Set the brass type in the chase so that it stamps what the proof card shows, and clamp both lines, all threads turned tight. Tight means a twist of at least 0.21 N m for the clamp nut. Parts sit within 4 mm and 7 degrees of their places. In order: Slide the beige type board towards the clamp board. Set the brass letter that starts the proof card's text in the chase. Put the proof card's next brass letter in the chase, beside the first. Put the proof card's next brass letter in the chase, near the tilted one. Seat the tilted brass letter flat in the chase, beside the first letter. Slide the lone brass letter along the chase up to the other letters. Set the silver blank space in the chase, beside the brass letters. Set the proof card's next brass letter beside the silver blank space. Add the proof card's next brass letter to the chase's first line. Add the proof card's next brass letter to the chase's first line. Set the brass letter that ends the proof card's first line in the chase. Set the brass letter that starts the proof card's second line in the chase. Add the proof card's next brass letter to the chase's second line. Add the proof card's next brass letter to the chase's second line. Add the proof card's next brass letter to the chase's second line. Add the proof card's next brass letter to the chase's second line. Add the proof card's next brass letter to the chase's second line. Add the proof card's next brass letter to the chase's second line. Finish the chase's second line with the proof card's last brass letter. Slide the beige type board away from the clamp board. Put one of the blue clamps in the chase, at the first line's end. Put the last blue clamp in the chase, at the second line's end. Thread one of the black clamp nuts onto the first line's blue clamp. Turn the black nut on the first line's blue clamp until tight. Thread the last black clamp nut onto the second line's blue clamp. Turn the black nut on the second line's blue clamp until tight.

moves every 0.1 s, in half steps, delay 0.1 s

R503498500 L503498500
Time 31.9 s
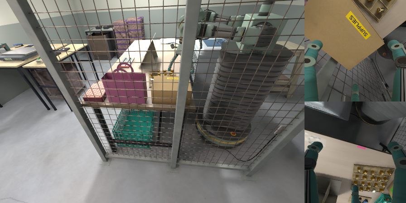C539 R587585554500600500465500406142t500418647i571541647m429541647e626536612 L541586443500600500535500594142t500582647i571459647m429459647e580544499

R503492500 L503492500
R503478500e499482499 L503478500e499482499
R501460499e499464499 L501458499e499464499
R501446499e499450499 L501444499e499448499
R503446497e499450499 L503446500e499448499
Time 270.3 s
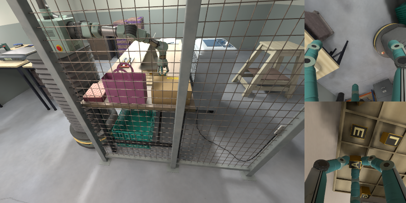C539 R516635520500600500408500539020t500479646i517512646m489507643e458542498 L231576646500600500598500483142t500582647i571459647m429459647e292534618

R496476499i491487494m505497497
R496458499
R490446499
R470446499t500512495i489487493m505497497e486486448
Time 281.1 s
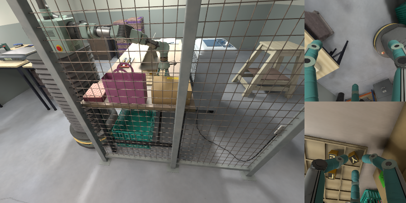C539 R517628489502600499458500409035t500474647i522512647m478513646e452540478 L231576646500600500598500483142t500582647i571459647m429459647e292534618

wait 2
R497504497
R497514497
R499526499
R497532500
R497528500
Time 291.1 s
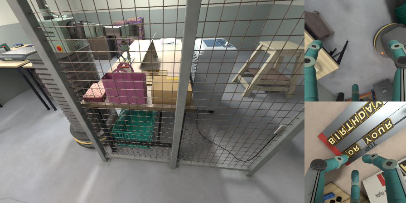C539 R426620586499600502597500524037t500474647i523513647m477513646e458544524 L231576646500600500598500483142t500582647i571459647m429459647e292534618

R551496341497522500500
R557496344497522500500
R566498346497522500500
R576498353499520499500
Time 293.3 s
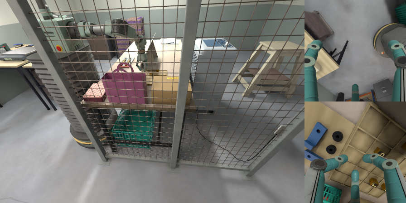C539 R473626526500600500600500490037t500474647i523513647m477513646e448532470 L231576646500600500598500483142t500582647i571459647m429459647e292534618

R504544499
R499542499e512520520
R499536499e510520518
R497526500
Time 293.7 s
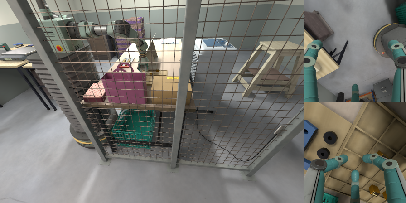C539 R474634526500600500600500490037t500474647i523513647m477513646e450535473 L231576646500600500598500483142t500582647i571459647m429459647e292534618

R499518499
R499508499
hold
R501498499
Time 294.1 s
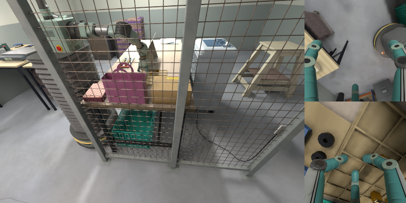C539 R474637526500600500600500490037t500474647i523513647m477513646e450536474 L231576646500600500598500483142t500582647i571459647m429459647e292534618

R507498496
R521498493
R535498490
R552498486m500503501
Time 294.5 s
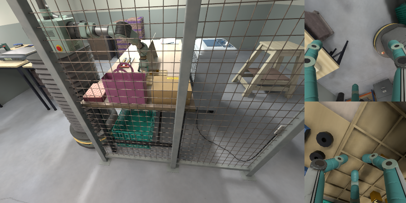C539 R476637525500600500600500490035t500474647i523511647m478511646e451536475 L231576646500600500598500483142t500582647i571459647m429459647e292534618

R559498485i500503500
R563498483
R562498482i499504500m499504502
R559498482m498505502e512514520
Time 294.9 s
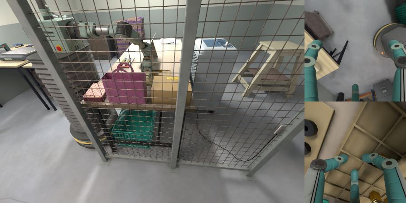C539 R485637523500600500600500490035t500474647i524511646m478511646e452536478 L231576646500600500598500483142t500582647i571459647m429459647e292534618

R554498485i499504500e509512517
R541498489i499504500m498505502e507512515
R525498491m498505501
Rm498506501
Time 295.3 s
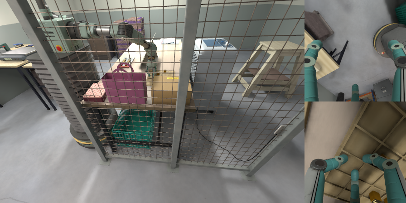C539 R494637522500600500600500490036t500474647i523513646m478512647e453538480 L231576646500600500598500483142t500582647i571459647m429459647e292534618

hold
R499492499m497505501
R496484499
R496460499i500501501
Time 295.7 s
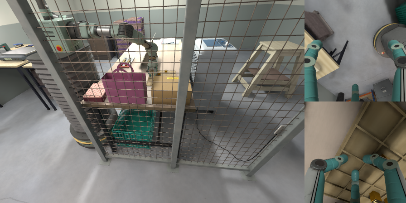C539 R494637521500600500600500490037t500474647i522515646m477514647e453538480 L231576646500600500598500483142t500582647i571459647m429459647e292534618

R493436499i501499501
R480412503i501498500m501498500
R468406505m501497499
R468428505m502497499e485480472
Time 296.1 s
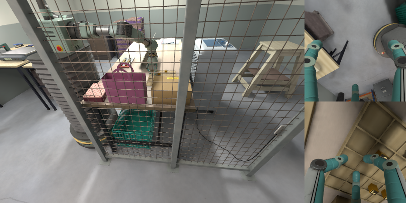C539 R493626522500600500600500490039t500474647i523514647m476516647e450533474 L231576646500600500598500483142t500582647i571459647m429459647e292534618

Ri500499500m501498499
hold
R500496500
hold
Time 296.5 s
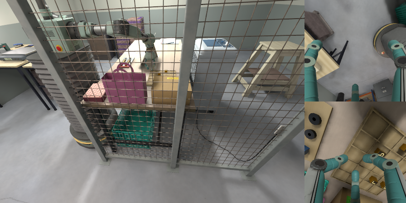C539 R490620522500600500600500490037t500474647i523513647m477514646e449532472 L231576646500600500598500483142t500582647i571459647m429459647e292534618

hold
B500504500
B499516500
B498532500
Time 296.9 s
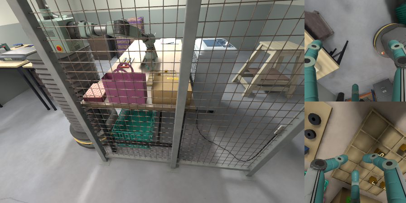C539 R490620522500600500600500490037t500474647i523513647m477514646e447532472 L230575646499600500598501483142t500582647i571459647m429459647e290534619

B496546500
B496552500
B496549500
B498538500
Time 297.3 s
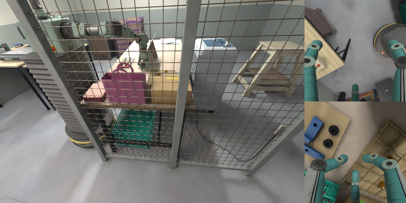C539 R470619524501600500600499490037t500474647i523513647m477514646e427532473 L210576648500600500598500483142t500582647i571459647m429459647e270534621

B499522500
hold
hold
hold
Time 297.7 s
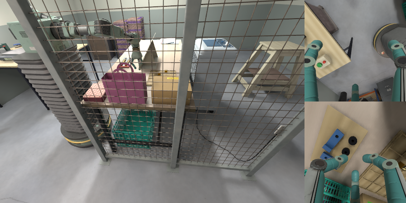C539 R462620525501600500600499490037t500474647i523513647m477514646e422532475 L203576649500600499598500483142t500582647i571459647m429459647e266534621

hold
hold
hold
R496496499
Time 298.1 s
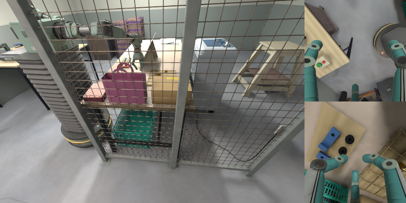C539 R463620525500600500600500490037t500474647i523513647m477513646e422532474 L203576649500600500598500483142t500582647i571459647m429459647e265534621

hold
hold
hold
hold
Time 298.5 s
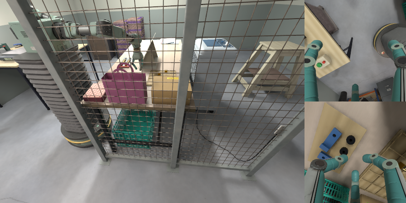C539 R463620525500600500600500490037t500474647i523513647m477514646e422532475 L204576649500600500598500483142t500582647i571459647m429459647e265534621

hold
Rt500499500
Rt500491503i508505503m492504503 L499498499
Rt500472505i524514505m476514505
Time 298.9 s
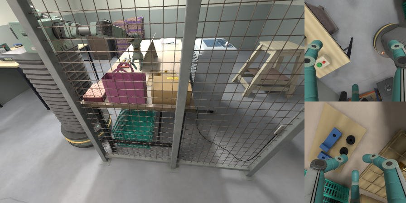C539 R463620525500600500600500490038t500473647i523513647m477514646e422532475 L204576649500600500598500483142t500582647i571459647m429459647e265534621

Rt500460503i539522502m461522502
Rt500458497i539522497m461522497
Ri526515494m474515495
Rt500484496
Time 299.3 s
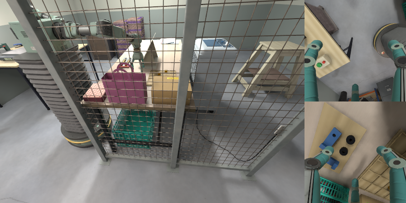C539 R463620525500600500600500490130t500427650i564536650m436536649e422532475 L204576649500600500598500483142t500582647i571459647m429459647e265534621

Rt500493498i504503498
hold
Rt500500499
Rt500501500
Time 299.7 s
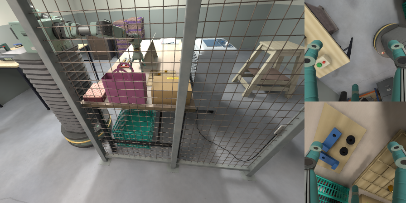C539 R463620525500600500600500490142t500417647i571541646m429541647e422532475 L204576649500600500598500483142t500582647i571459647m429459647e265534621

hold
Rt500506500i495497500m504498500
R497496497500502500500t500512500i489494500m510494500
R496498496500508500500t500512500i490494500m510495500
R487498487500530500500t500509500i491495500m509495500
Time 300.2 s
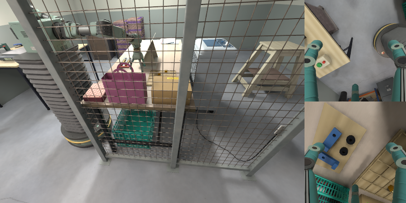C539 R463620525500600500599500490130t500427647i563536647m437536647e422532474 L204576649500600500598500483142t500582647i571459647m429459647e265534621

R477498478500554500500t500506500i490494500m509495500
R467496465500586500500t500505500i490494500m509495500e478502462
R461496457500608500500t500505500i490494500m509495500e472504454
R455496451500622500500t500507500i490494500m509495500e468506450
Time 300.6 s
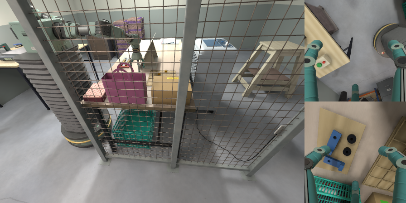C539 R459620521500600500590500457106t500436647i551529647m447530647e419532469 L204576649500600500598500483142t500582647i571459647m429459647e265534621

R454498450500626500500t500507500i490494500m509495500e464508445
R453506448500628500500t500508499i490494498m509494499e462516447
R454516453500628500500t500508500i490494494m509494498e462522450
R455540454500622500500t500509500i490494490m510494493e468536458
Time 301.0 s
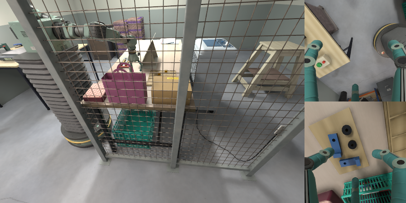C539 R452620513500600500538500408083t500445646i539522646m458524647e412534460 L204575649500600500598500483142t500582647i571459647m429459647e265534621

R461554460500608500500t500509500i489494488m510494489e473544468 Le500500500
R471550469500578500500t500511494i492495491m511494488e480540478
R480538481500548500500t500512490i497498495m504498494
R490518490500524500500t500512488i498499498m504498496
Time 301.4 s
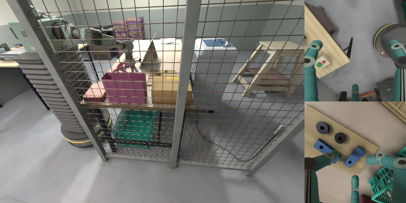C539 R447628507500600500484500401057t500456645i527515634m470517636e409539455 L204576649500600500598500483142t500582647i571459647m429459647e265534621

Rt500511493m500501500
Rt500505501i495497498m504498498
Rt500496504i499500500m502499499
Rt500498499
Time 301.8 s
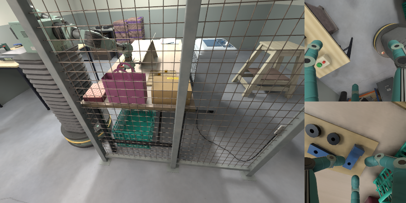C539 R446631506500600500474500404042t500469637i524513631m474515633e408541454 L204576649500600500598500483142t500582647i571459647m429459647e265534621

Rt500502495
hold
R497504497500498500500t500503498i495497498m505497498
R496514496t500499500i499499500m501499500
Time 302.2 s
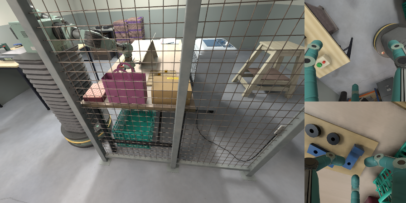C539 R446631505500600500474500403041t500470633i524514632m476514632e408541454 L204576649500600500598500483142t500582647i571459647m429459647e265534621

R496526496t500504498i496497498m505497498
R497534497500498500500t500501500i503502502m498501502
R499536499m497501501
R499532499
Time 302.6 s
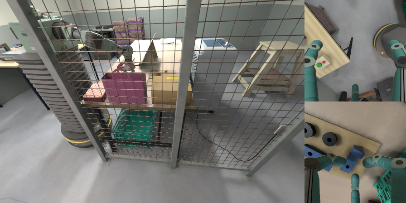C539 R445636505499600500475500403038t500472632i523513632m478513632e408543455 L204576649500600500598500483142t500582647i571459647m429459647e265534621

R499524499
R499514499i501500500
R497506500
hold
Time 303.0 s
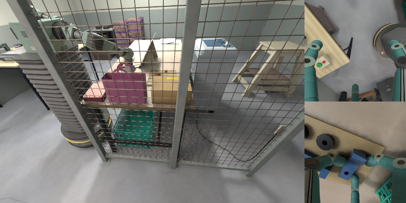C539 R445640505499600500475500403042t500471633i525514633m475514632e409545456 L204576649500600500598500483142t500582647i571459647m429459647e265534621

hold
Rt500502500i499500500m501500500
Rt500510500i492495500m508496500
Rt500513500i489494500m510494500
Rt500499499i489494499m505497500
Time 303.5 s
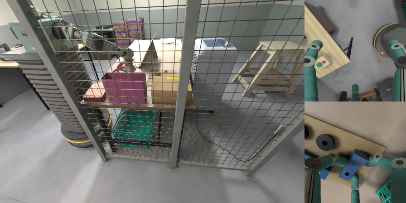C539 R445640505500600500475500403033t500476634i520513634m479513634e409545456 L204576649500600500598500483142t500582647i571459647m429459647e265534621

Rt500499498i496496499m501498499
Rt500503496i499496496m502496496
R499498499t500508496i499496496m505495496
Rt500508496i497495496m506495496
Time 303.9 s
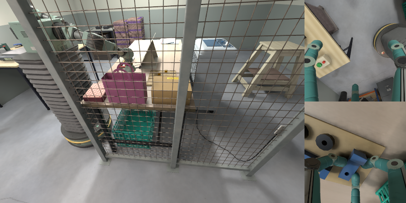C539 R445640505499600500475500403030t500474633i517512632m481512632e409545456 L204576649500600500598500483142t500582647i571459647m429459647e265534621

Ri497495497
Rt500507497m503494497
Ri497494497
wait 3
Ri498494497m501493497
hold
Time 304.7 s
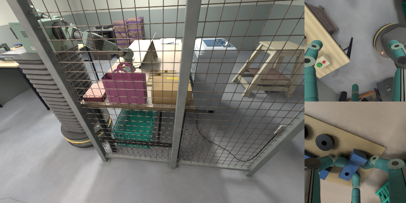C539 R445640505499600500475500403028t500474633i517511632m483512632e409545456 L204576649500600500598500483142t500582647i571459647m429459647e265534621

R497496500
hold
hold
R499482499i499493498m501493498
R499466499e494488492
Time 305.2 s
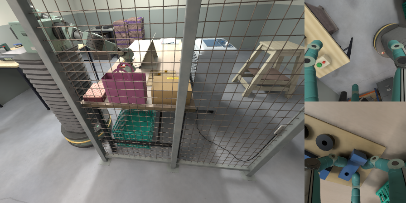C539 R445640505499600500475500403028t500474633i516511632m483512631e409545456 L204576649500600500598500483142t500582647i571459647m429459647e265534621

R497440500e491478489
R494422503500502500500
R486422520500508500500
R477440544500516500500
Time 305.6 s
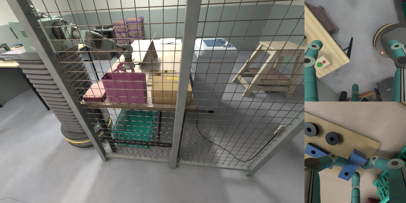C539 R445629506500600500474500403028t500474633i516511632m483511632e408540454 L204575649500600500598500483142t500582647i571459647m429459647e265534621

R462464583500528500500e527502529
R452482615500540500500e546522556
R447492641500548500500e561532578
R451494651500550500500e569530601
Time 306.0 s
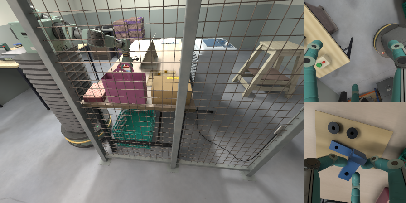C539 R438625523500600500455500411028t500474633i516511632m483511632e414542461 L204576649500600500598500483142t500582647i571459647m429459647e265534621

R457494656500552500500e574522622
R464494658500552500500e573510637
R471494659501554499500e567498652
R477496659501554499500e558486662
